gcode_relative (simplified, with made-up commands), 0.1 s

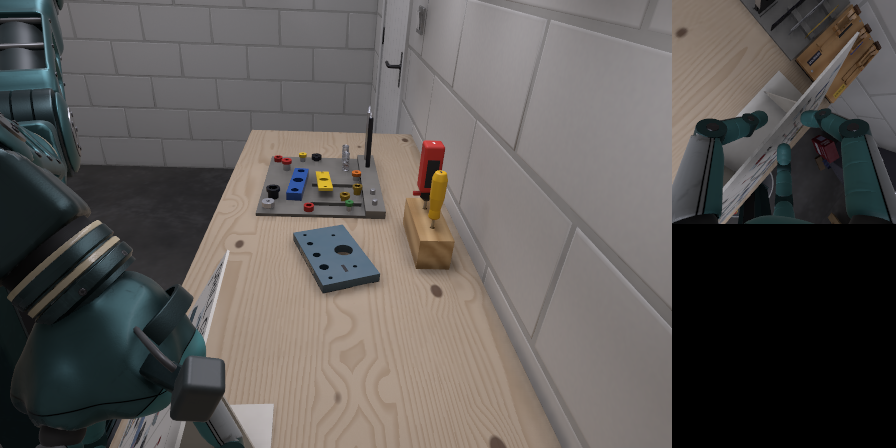R 407 -595 244, 8 -43 -90, -96 -29 5, 45, tips 0 -31 152, 27 16 152, -27 15 152. Base. Camera 514 -732 547, 4 86 -51, 100 -2 4

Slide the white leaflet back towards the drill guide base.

G91 G1 X0.0 Y0.0 Z0.0 A0.0 B0.0 C0.0 S36.6
M100 (thumb) 0.0 3.4 0.1
